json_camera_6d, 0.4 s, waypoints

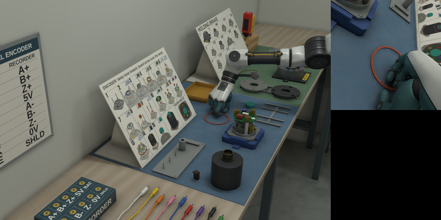R 230 22 1696, -1 89 46, -62 36 -70, 8, tips 17 30 106, 18 62 107, 6 44 74, -10 40 66, -22 39 60. Base. Camera 797, 0 -89 -46
{"arm": {"position": [0.230, 0.022, 1.696], "rotation": [0.784, 0.291, -0.549, -0.621, 0.360, -0.697], "gripper": 0.008, "thumb": [0.017, 0.030, 0.106], "index": [0.018, 0.062, 0.107], "middle": [0.006, 0.044, 0.074], "ring": [-0.010, 0.040, 0.066], "little": [-0.022, 0.039, 0.060]}, "base": [0.000, 0.000, 0.000]}

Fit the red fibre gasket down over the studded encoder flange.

{"arm": {"position": [0.231, 0.020, 1.697], "rotation": [0.783, 0.289, -0.550, -0.622, 0.364, -0.694], "gripper": 0.001, "thumb": [0.017, 0.035, 0.106], "index": [0.018, 0.057, 0.107], "middle": [0.006, 0.044, 0.074], "ring": [-0.010, 0.040, 0.066], "little": [-0.021, 0.039, 0.060]}, "base": [0.000, 0.000, 0.000]}
